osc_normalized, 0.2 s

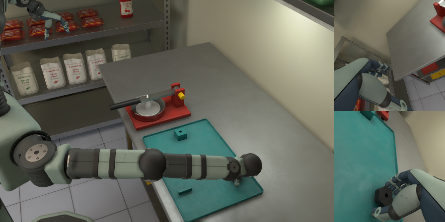R 589 -516 25, 0 1 -100, 78 62 0, 47, tips 12 7 105, 18 66 105, 4 66 105, -10 67 102. L 429 341 321, 0 0 -100, -100 0 0, 81, tips 13 10 103, 18 -89 104, 3 -89 105, -11 -90 102. Base. Camera -75 -874 915, 53 57 -64, 73 -68 -1

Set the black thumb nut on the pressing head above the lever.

[-0.005, 0.000, -0.016, 0.000, 0.000, 0.000, 0.03, 0.000, 0.016, 0.000, 0.000, -0.019, 0.000, 0.000, -0.019, 0.000, 0.000, -0.019, 0.000, 0.000, 0.000, 0.000, 0.000, 0.000, 0.000, -1.00, 0.000, 0.000, 0.000, 0.000, 0.000, 0.000, 0.000, 0.000, 0.000, 0.000, 0.000, 0.000, 0.000, 0.000, 0.000]
